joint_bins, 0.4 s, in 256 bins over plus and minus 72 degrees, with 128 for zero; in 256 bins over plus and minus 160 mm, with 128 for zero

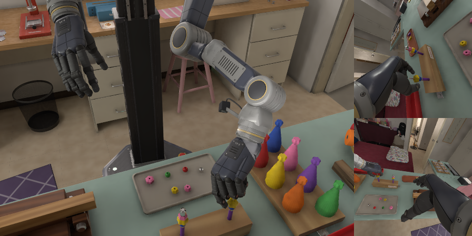R joints -12 3 13 142 9 -96 24, 389 -155 329, 21 36 -91, 96 -25 12, 96, tips 15 -12 123, 21 106 124, 4 106 125, -13 107 122, -28 104 102. L joints -28 42 50 58 7 -67 -95, 634 89 125, 33 10 -94, -38 93 -3, 19, tips 15 -23 125, 15 -70 126, 6 -44 65, -10 -42 58, -22 -41 53. Torso joints 682. Base. Camera 984 -130 684, -74 20 -64, 25 97 0

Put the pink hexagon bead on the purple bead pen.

128 128 128 128 128 128 128 255 128 128 128 128 128 128 128 128 128 128 128 128 128 128 128 98 110 137 153 124 141 152 54 128 128 128 128 127 128 128 128 130 128 128 132 129 128 131 128 128 128 128
